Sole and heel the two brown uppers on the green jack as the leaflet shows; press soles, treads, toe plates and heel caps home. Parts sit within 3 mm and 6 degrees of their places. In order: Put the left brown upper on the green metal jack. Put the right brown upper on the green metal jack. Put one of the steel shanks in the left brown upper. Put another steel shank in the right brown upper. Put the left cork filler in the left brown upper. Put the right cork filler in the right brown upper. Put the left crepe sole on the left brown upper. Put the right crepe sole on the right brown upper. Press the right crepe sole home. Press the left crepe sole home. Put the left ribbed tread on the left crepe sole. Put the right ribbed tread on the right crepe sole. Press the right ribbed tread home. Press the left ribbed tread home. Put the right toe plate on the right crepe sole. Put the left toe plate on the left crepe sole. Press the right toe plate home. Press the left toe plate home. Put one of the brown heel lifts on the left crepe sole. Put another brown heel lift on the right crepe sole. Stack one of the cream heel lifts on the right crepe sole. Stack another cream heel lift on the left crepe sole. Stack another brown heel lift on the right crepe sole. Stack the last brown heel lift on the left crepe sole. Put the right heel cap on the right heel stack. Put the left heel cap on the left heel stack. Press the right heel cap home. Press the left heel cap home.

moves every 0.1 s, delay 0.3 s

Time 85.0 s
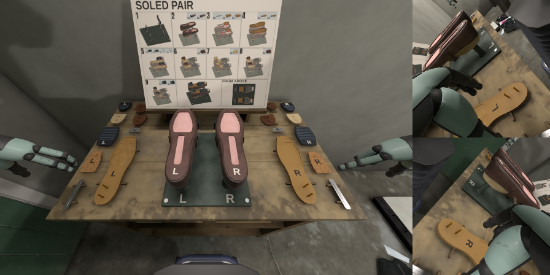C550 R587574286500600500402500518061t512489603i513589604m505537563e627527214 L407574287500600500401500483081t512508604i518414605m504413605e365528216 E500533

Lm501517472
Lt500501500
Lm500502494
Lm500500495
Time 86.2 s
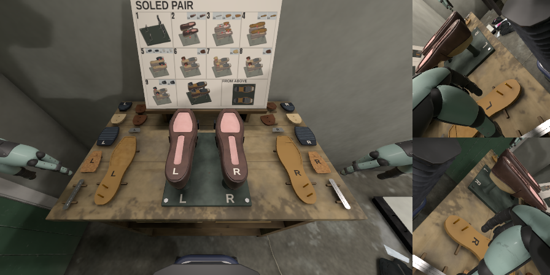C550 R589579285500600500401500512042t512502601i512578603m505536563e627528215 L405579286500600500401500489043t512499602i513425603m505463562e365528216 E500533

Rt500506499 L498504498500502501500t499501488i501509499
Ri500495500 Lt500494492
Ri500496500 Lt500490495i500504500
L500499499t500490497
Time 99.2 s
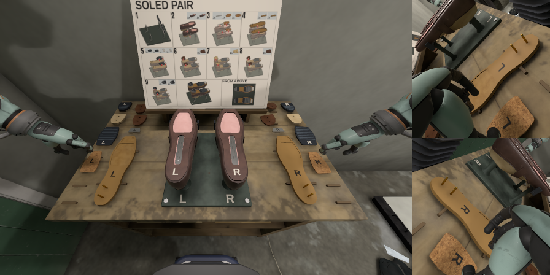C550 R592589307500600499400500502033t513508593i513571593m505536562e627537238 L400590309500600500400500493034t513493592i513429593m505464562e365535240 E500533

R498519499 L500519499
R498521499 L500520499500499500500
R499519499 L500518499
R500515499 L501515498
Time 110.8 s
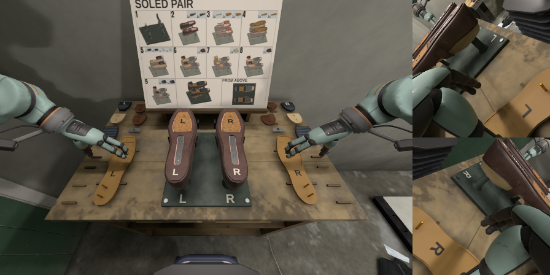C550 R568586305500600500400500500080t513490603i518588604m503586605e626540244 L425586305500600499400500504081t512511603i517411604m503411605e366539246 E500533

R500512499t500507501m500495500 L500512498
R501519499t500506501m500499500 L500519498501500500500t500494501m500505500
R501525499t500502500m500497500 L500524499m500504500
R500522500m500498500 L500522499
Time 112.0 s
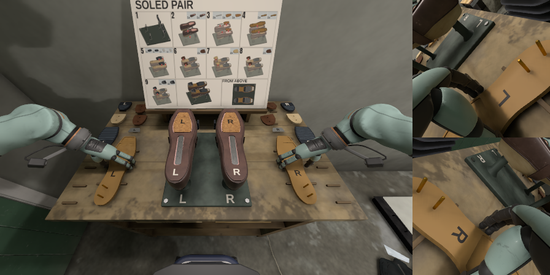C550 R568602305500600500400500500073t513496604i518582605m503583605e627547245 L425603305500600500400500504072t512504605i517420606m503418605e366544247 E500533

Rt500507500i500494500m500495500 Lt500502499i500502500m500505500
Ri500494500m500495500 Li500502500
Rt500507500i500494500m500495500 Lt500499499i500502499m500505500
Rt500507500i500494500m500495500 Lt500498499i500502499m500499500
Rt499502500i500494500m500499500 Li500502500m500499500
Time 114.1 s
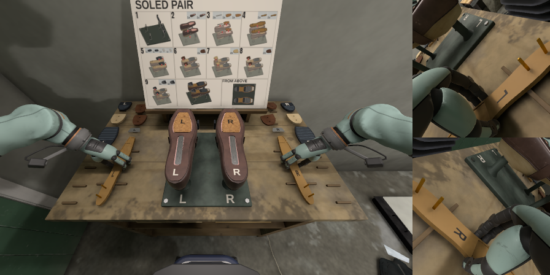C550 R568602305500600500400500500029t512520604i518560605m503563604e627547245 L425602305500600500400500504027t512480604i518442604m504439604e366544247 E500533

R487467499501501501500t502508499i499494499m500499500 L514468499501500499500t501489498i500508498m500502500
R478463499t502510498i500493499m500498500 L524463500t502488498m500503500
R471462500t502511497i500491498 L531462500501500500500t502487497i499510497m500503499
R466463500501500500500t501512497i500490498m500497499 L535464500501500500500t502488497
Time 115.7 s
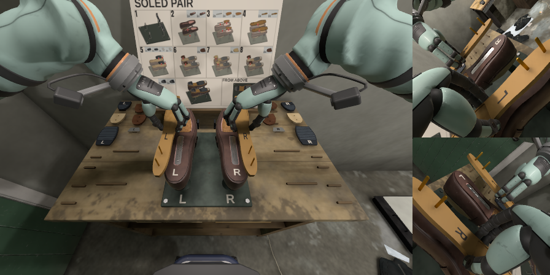C550 R516559306500600503400500503025t513522604i517558605m503561604e604537277 L478559306500600505400500503025t513480604i518444605m503441605e389535278 E500533

R500505498 L500505499t501485496i499510498
R500505498 L499505499
R500505499t501523495i500487497m500494499 L500505498
R500504499 L500504499
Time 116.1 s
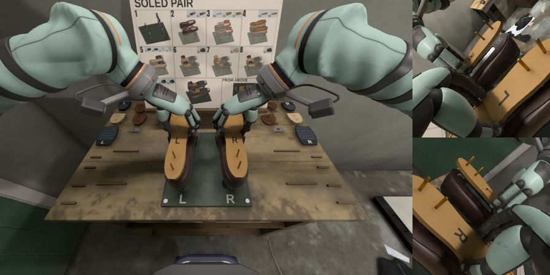C550 R512563306499600504400499503034t513515605i517561606m503564605e601539280 L482563306501600505400501503034t513486605i518441605m503438605e392537282 E500533

R501502499 L500502499
Li500515496m500509497
hold
hold
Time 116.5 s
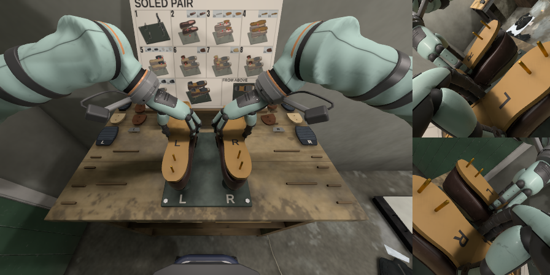C550 R512566306499600504400499503044t513509605i518564606m503568606e601540280 L481566306501600505400501503045t512493605i517437607m503434606e392538282 E500533

hold
hold
hold
hold
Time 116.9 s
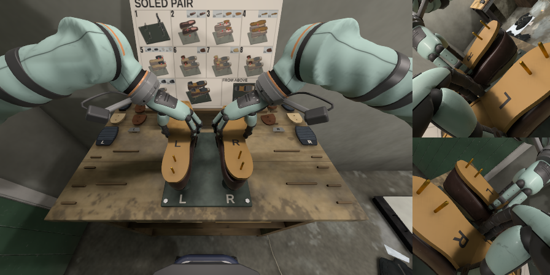C550 R513566306499600504400499503047t513508605i518565606m503569606e602540280 L482566306501600505400501503048t512494605i518435606m503432606e392539282 E500533

hold
hold
hold
R498500498504500499500
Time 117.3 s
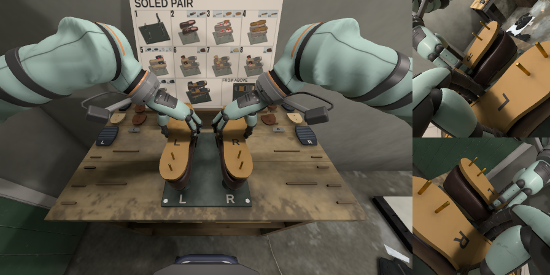C550 R513566306499600504400499503049t513506605i518566606m503570606e602540280 L481566306501600505400501503050t513495605i518435606m503431606e392539282 E500533

R497502496507499499500
R498501496505499499500
hold
R500498499
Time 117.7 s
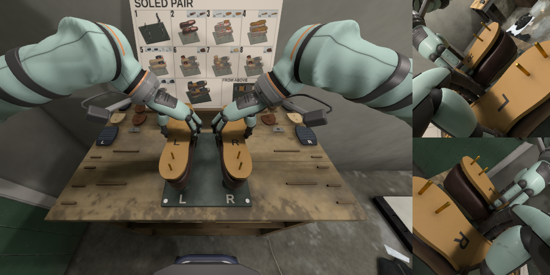C550 R512566306500600508400500503051t513505605i518567606m503571607e602540280 L481566306501600505400501503052t513497605i518434606m503430606e392539282 E500533

hold
hold
hold
R500501498502500501500 L501501498502498500500
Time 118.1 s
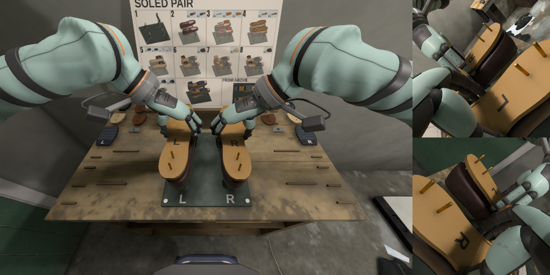C550 R512567306501599510400500502053t513504605i518568606m503572607e602540280 L481566306501600505400501503054t513498605i518433606m503430606e392539282 E500533

R500503497504500501500 L502503497503497499500
R500502497 L502502497
hold
hold
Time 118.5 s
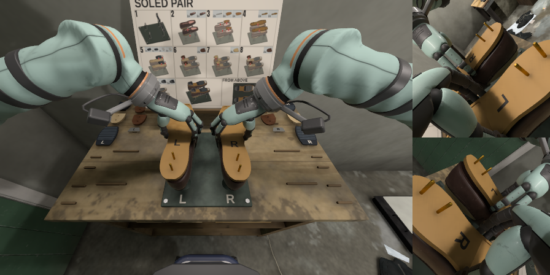C550 R512567305500599512400500502054t513503605i518568606m503572607e602541280 L482567306501600507400501501055t513499605i518433606m503430606e392539282 E500533

hold
L500501499
L500503499
L500502499
hold
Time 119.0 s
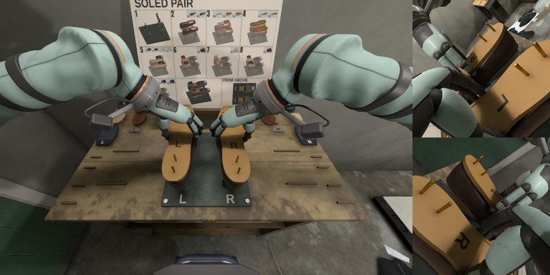C550 R512568305500599514400499502054t513503605i518568606m503572607e603541279 L482567306502600507400502501055t513499605i518433606m503430606e391539281 E500533

hold
R500499499t500518499i500491499m500493498 L500499499t501482500i499510499m501507499
Rt500499500i500499500m500499500 Lt501500500i500501500m500501500
Ri500501500m500501500 Lt500501500i500499500m500499500
Rt500499500i500501500m500501500 Lt500501500i500498500m500498500
Rt500499500i500502500m500502500 Lt500501500i500498500m500498500
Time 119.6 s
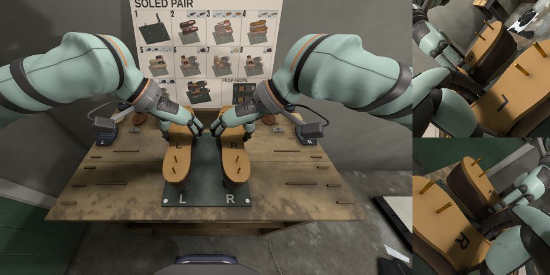C550 R512568305500599514400499502054t513503605i518568606m503572607e603541279 L482569306502600507400502501055t513499605i518433606m503429606e391540281 E500533

Rt500498500i500503500m500503500 Lt500501500i500497500m500497500
Rt501494500i500510499m500508499 Lt500507499i500489499m500490499
Ri500510499m501507499 Li500487499
Rt500498500m501504499 Lt500504500
Rt500502500 Lt500500501m500498500
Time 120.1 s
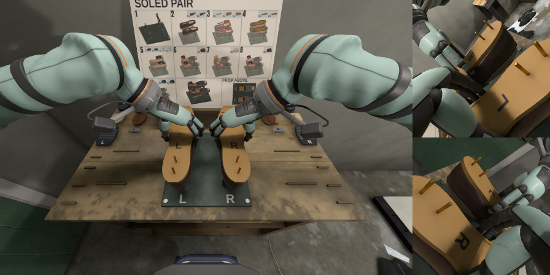C550 R512568305500599514400499502062t512499605i518572606m503575607e603541279 L482569306502600507400502501062t513503604i518430606m503426606e391540281 E500533

Rt500504500 Lt500497501i500499500
Lt500495501
hold
hold
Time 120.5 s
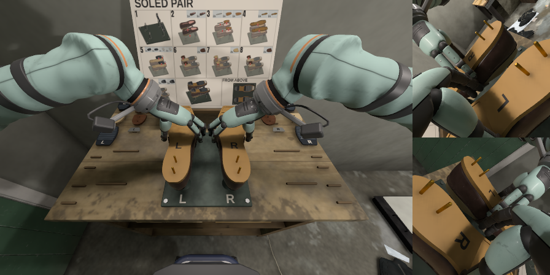C550 R512568305500599514400499502072t513496605i518581605m504581606e603541279 L482569306502600507400502501077t513508604i518418605m503418605e391540281 E500533

R500496499 L500496499
R500492499 L500492499
R500489499 L500489499
R500488499 L500488499
R500490499 L500490499
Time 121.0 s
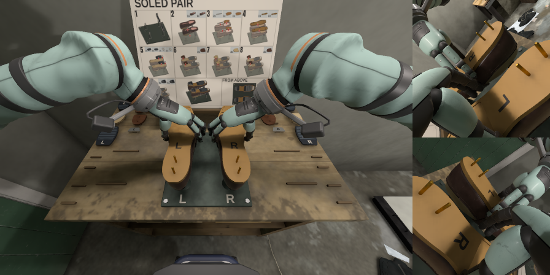C550 R512567305500599514400499502069t513498605i518581605m504581606e603541279 L482568306502600507400502501073t513503605i518418606m503418605e391540281 E500533

hold
R500498499
hold
hold
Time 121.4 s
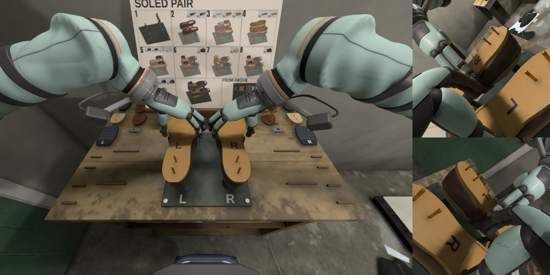C550 R512563305500599514400499502069t513498605i518581605m504581606e602539280 L482564306502600508400502501073t513503605i518418606m503418605e392538282 E500533

Rt500505500i500494500m500495500 L500498498t500496500i500505500m500505500
Rt500511500i500488500m500489500 Lt500491500i500511500m500511500
Rt500511500i500487500m500489500 Lt500490500i500511500m500512500
Rt500511500i500488500m500488500 Lt500491500i500511500m500512500
Rt500508500i500495500m500495500 Lt500491500i500510500m500505500
Rt500503500i500496500m500495500 Lt500491500i500504500m500505500
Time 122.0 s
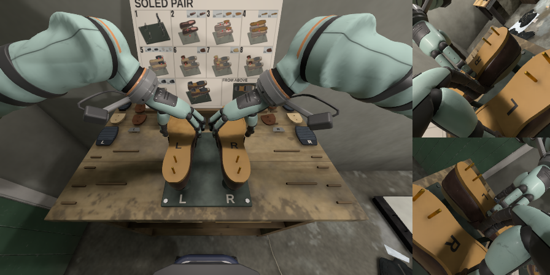C550 R512563305500599514400499502060t513503605i518575605m504576606e602539279 L482564306502600507400502501065t513500605i518423606m503422605e392538281 E500533

Rt500503500 Lt500501500m500501500
Rt500503499i500496499m500497499 Lt501491499i500508499m500507499
Rt501515497i499489498m500494498 Lt500500499i500502500m500503500
Rt500503500i500498500m500498500 Lt500492498i500506499m500503499
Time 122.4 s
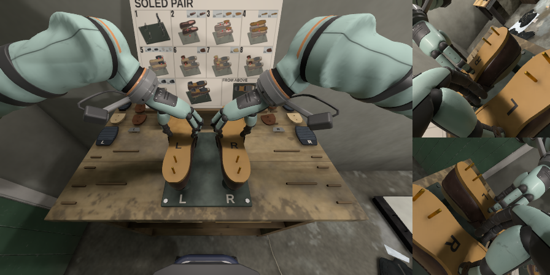C550 R512563305500599514400499502040t513513605i518565605m504566606e602539279 L482564306502600507400502501042t513489605i518435606m503433606e392538281 E500533

Rt499498501i500503501m500501501 Lt499500500i500498500m500499500
Rt499493501
Rm500502500
Lt500501500
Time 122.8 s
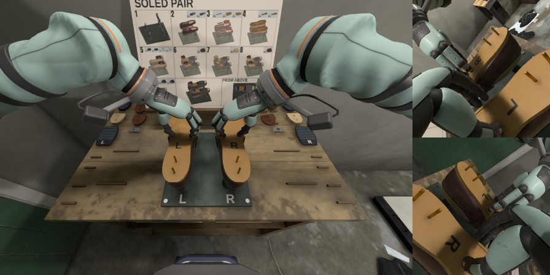C550 R512563305500599514400499502025t514522603i518557604m504561604e602539279 L482564306502600507400502501034t513485604i518438605m503437605e392538281 E500533

hold
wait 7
R500499500498499500500
R501500502495498500500
R502502503492498500500 L498500500498500501500
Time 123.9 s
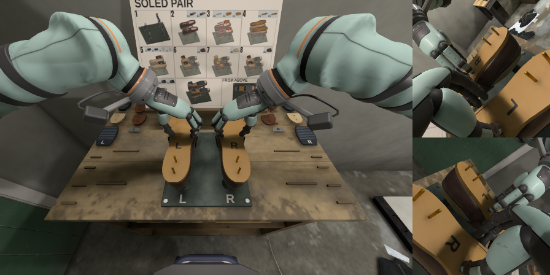C550 R512563305500599514400499502036t513515604i518563605m504564605e602539279 L482564306502600507400502501036t512485604i518437605m503436605e392538281 E500533

R502504504491498499500 L496502503494502502500
R502506503493498499500 L496505503494502501500
R501508500 L498509501497501501500
R500510499 L500511499
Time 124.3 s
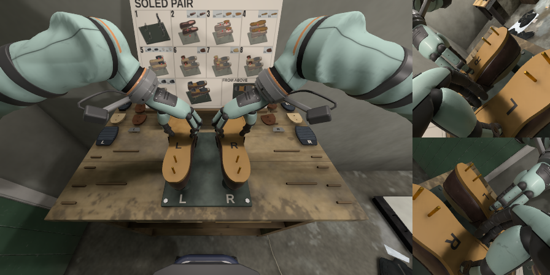C550 R512564306499600506400499500036t513515604i518563605m504564605e601540280 L482564306501600506400501501036t512485604i518437605m503436605e392538282 E500533

R500514499 L500514499
R500516500 L499517500
Rt503501501 Lt502499501i501499501
R501516501 L499516501t504499501
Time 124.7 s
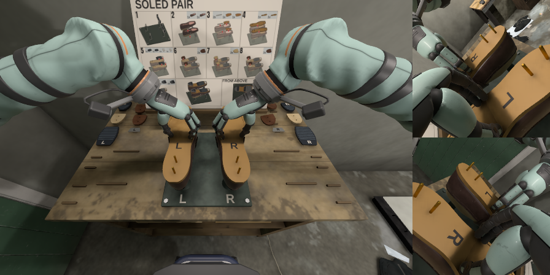C550 R513567307500600500400500498037t511514604i517563605m504564605e600542282 L481567308500600501400500502036t512485604i517437605m503436605e392539283 E500533

Rt504502501 L499516501499501500500i502499501
Rt505502501i502502501 Lt505499501i502498501
R500501503500500500500 L500501503500500500500t506500501i502497501m500499500
Rt506503501i502502501 Lt506500501
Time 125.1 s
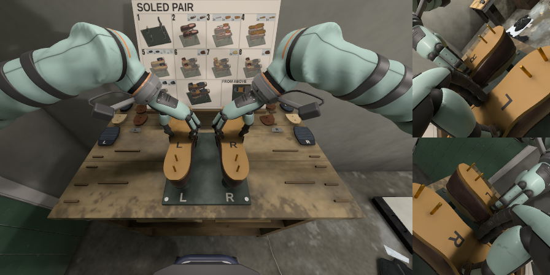C549 R513567309500600501400500499037t510514604i517563605m504564605e600543284 L481567309500600501400500502036t510486604i517437605m503436605e393540285 E500533

Lt505500501i501497501
hold
Rt501502500
R499500497t501502500 L500500497t502500500i500498500
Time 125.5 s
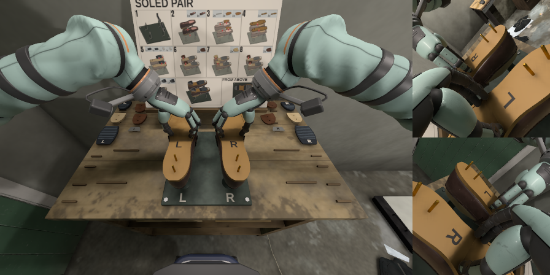C550 R513566308500600500400500499037t514514605i519564605m504564605e600541282 L481566308500600500400500502037t514486605i519436605m503436605e393539283 E500533

R500496497 L500496497i499498500
R500493496t500502499 L500493497t501501500
R500491496t499500499i499499500 L499490496t498501500i499500500
R500492497500499501500t498499500 L499492496500500501500i500501500
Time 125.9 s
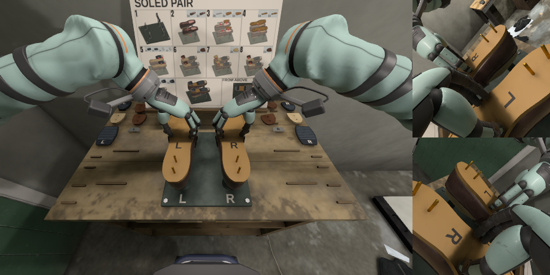C550 R513566307500600500400500499036t514515605i519564606m504564605e600541282 L481566307500600501400500503037t514485605i519435606m503435605e393539283 E500533

Rt498498500 L500496498
R500499500500500500500 L501499500500500500500
hold
Lt499500499
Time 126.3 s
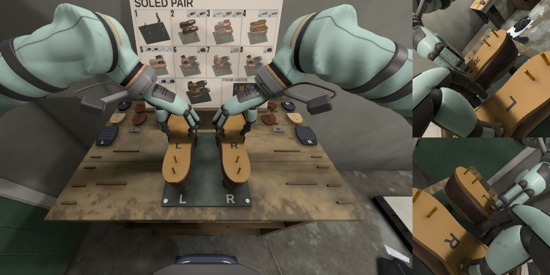C550 R513563306500600501400500498035t514516604i518564606m504564605e600540281 L481563306500600501400500503038t514486605i518434606m503435605e393537282 E500533

hold
R500498498t500498500i500502500m500502500 L499498499t499502499i500499499m500498500
R503490500t500492500i500508500m500507500 L497490500t500508500i500493500m500492500
R508482502500501500500t500487500i500513500m500513500 L493482502t500513500i500487500m500487500
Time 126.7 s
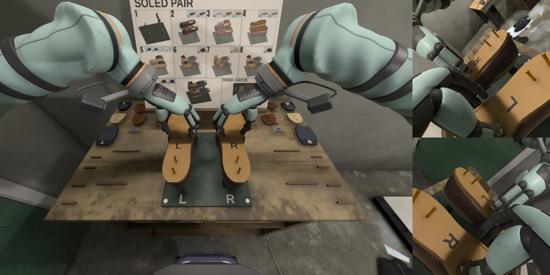C550 R513563306500600501400500498036t513515604i518564606m504564605e600540281 L481563306500600501400500503038t513486605i518435606m503435605e393537282 E500533

R522485506t500483500i500517500m500516500 L480485506t500517500i500483500m500483500
R536493511500501500500t500486500i500514500m500514500 L465493511500499500500t500514500
R544502515500502500500 L457502515
R547508517 L454508517t500503500
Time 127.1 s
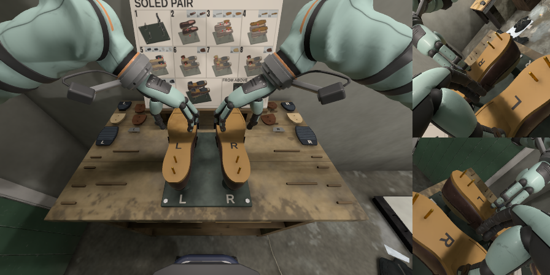C550 R515558307499600501400499499054t513506605i518573606m504573605e601537280 L478558307500600501400500503056t513494604i518426606m503426605e392535281 E500533

R547513517499502499500 L454513517500499500500
R547516516 L455516517
R546518516500502499500 L456517516499499501500
R546518517 L456518516
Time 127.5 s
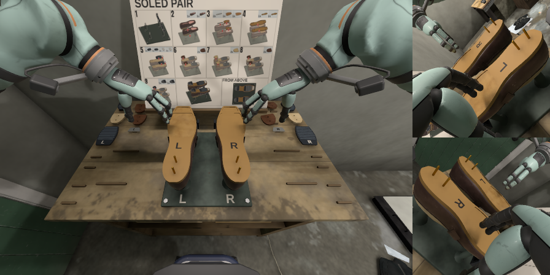C550 R535560314499600501400499501076t513495605i518585606m504584605e610539272 L459560315500600501400500501077t513506604i518417605m503417605e383537274 E500533

R545519517500502500500 L456519516500499501500e493505491
R544520516500502499500 L457520516
R544520516500502499500 L456520516501499501500
R544521516500502499500 L457521517
